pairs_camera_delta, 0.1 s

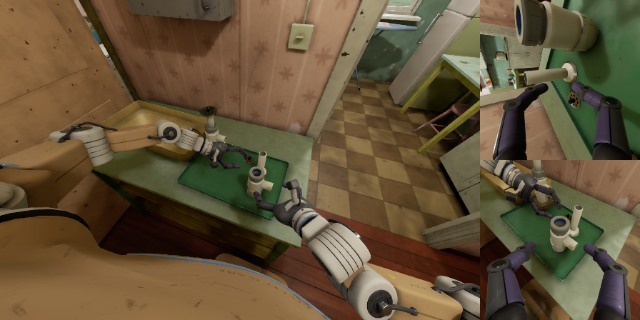R 97 92 483, -27 -25 93, 95 -25 21, 79, tips 0 -48 146, 0 47 146. L 5 7 673, 82 34 45, -56 65 52, 39, tips 0 28 146, 0 -27 146. Base. Head 21 50. Camera 625, 0 -64 -77

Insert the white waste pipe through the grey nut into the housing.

R: position x=+0 y=+0 z=+0 thumb thumb_x=+0 thumb_y=+0 thumb_z=+0 index index_x=+0 index_y=+0 index_z=+0 | L: position x=+7 y=+2 z=+10 rotation rx=-23.1 ry=-3.8 rz=-15.6 grip=+1 thumb thumb_x=+0 thumb_y=+0 thumb_z=+0 index index_x=+0 index_y=+0 index_z=+0 | base forward=+0 left=+0 turn_left=+0.0
